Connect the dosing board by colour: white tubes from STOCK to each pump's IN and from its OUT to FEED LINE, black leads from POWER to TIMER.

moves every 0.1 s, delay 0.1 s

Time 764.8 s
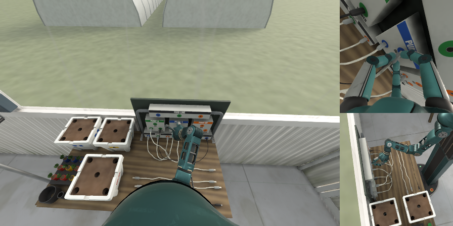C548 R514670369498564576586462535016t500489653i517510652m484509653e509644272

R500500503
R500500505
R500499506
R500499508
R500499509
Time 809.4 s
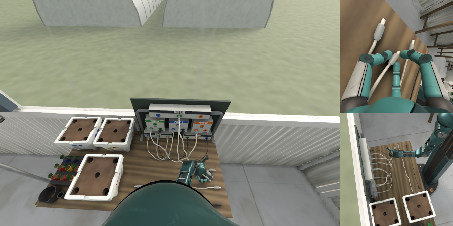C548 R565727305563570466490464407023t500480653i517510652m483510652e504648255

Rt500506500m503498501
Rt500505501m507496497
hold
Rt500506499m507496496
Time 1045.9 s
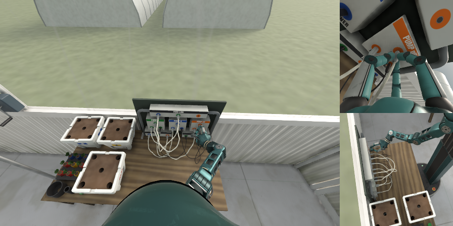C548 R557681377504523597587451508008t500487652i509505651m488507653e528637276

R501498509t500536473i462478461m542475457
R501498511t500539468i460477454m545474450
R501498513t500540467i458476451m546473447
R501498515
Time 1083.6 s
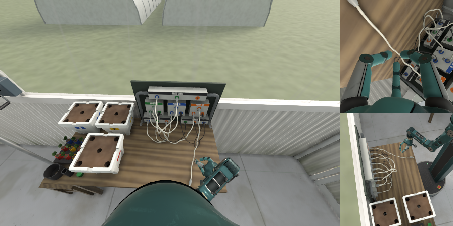C548 R547694319459568561490430571023t500480653i517510652m483510652e516647256

R500503500497482501500
R499503499497482501500
R499503499497482501500
R499503499497482500500
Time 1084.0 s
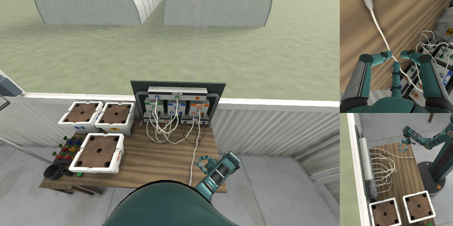C548 R546695319443570544471433568023t500480653i517510652m483510652e522644263

R498503499496482500500
R498502499496483500500
R498501499496483500500
R498502498495483500500
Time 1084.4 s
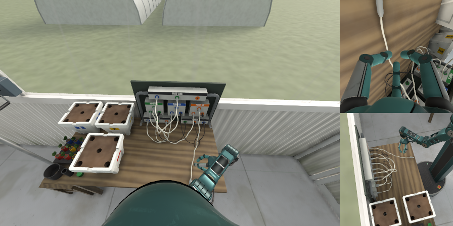C548 R545696317433571523454436562023t500480653i517510652m483510652e527640269

R497502497494483500500
R496501496494483500500
R496501496494483499500
R496502496494483499500
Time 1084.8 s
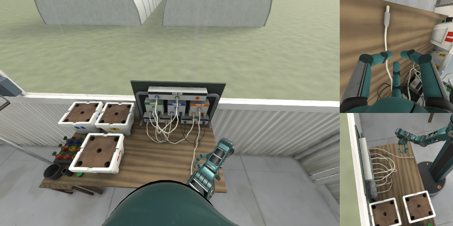C548 R544697315430572498438441553023t500480653i517510652m483510652e529637276

R495501496493483499500
R494501495493483499500
R494502494493483498500
R494503493493483498500
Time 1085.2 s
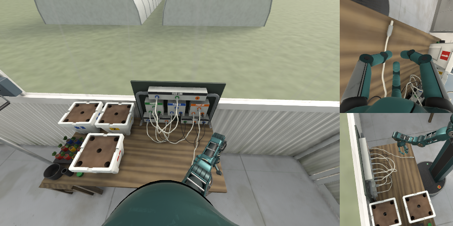C548 R542698312435571473425447540023t500480653i517510652m483510652e528634282

R494503493493484497500
R494504493493484497500
R493505492493484497500
R492508492493484496500
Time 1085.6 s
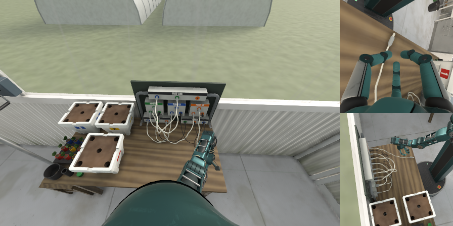C548 R539699308448569450415454525023t500480653i517510652m483510652e524633286

R492512492493484496500
R494516493494487496500
R496519495496491497500
R498513497498496498500
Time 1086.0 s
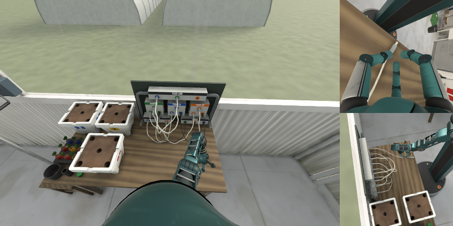C548 R537704305463566435409461511023t500480653i517510652m483510652e518634288

hold
R500500500500500500500
hold
hold
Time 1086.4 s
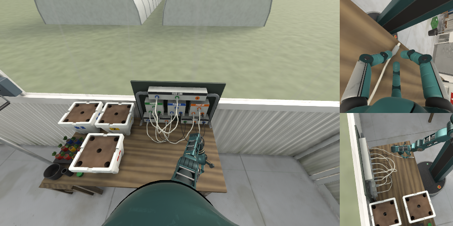C548 R537707304467565432408462509023t500480653i517510652m483510652e518633290

R499503500
R499506500
hold
hold
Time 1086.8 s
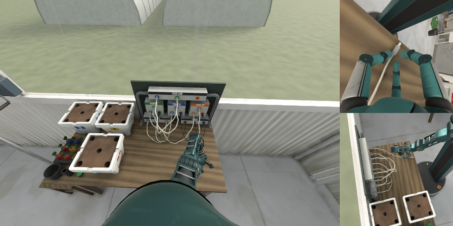C548 R537709304467565432408462509023t500480653i517510652m483510652e518632291

hold
R500500500
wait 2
R497502494500498500500
R493503488500496500500
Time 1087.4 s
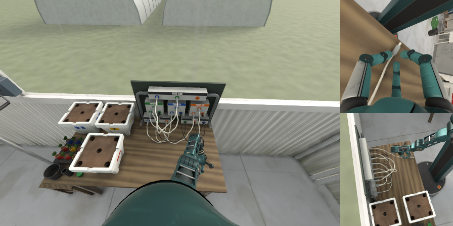C548 R537709304467566432408462508023t500480653i517510652m483510652e518632292

R491504486500496500500
R492504487500497500500
R495508490
R498511495
